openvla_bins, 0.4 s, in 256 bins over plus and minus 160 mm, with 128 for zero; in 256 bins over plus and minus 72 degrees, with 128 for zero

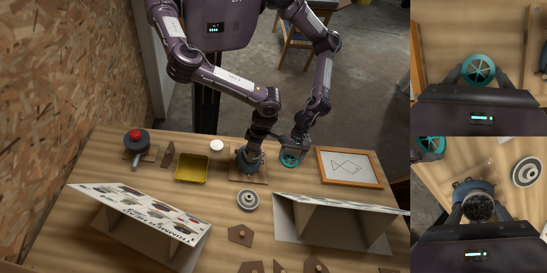R 196 63 949, -2 62 78, -44 70 -57, 71. L 389 105 1058, -9 83 55, -98 -18 11, 77. Base. Camera 902, 3 -62 -78

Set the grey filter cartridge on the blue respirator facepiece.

129 129 131 127 147 152 134 128 128 128 128 128 128 146 128 128 128
